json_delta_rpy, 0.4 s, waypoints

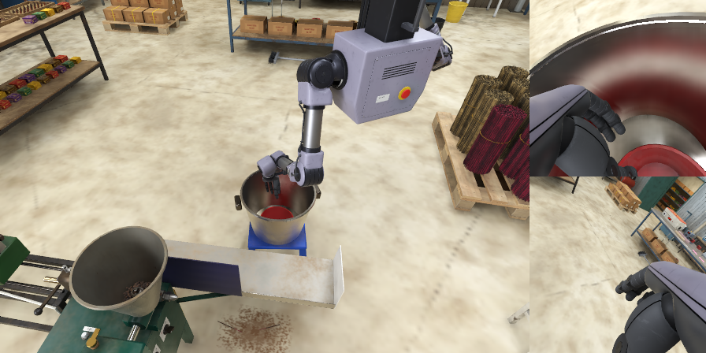R 410 -307 1154, 0 0 -100, 100 0 0, 96, tips 15 -12 123, 26 105 124, 5 106 125, -16 106 122, -40 102 103. L 197 278 547, -41 -1 -91, -83 42 36, 40, tips 15 -19 125, 23 -75 125, 5 -74 126, -13 -74 122, -34 -75 109. Base. Camera -798 731 1698, 68 -26 -69, -37 -93 -1

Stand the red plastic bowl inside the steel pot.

{"right": {"position": {"x": -0.4, "y": 0.1, "z": -0.1}, "rotation": {"roll": -0.1, "pitch": 0.0, "yaw": 0.0}}, "left": {"position": {"x": -1.7, "y": 1.8, "z": 87.3}, "rotation": {"roll": -0.2, "pitch": 0.3, "yaw": 0.0}, "thumb": {"thumb_x": 0.0, "thumb_y": -0.5, "thumb_z": 0.0}, "index": {"index_x": 0.3, "index_y": 0.0, "index_z": 0.0}, "middle": {"middle_x": 0.0, "middle_y": -0.1, "middle_z": 0.0}, "ring": {"ring_x": -0.3, "ring_y": 0.9, "ring_z": 0.0}, "little": {"little_x": 0.4, "little_y": -0.2, "little_z": 0.0}}}
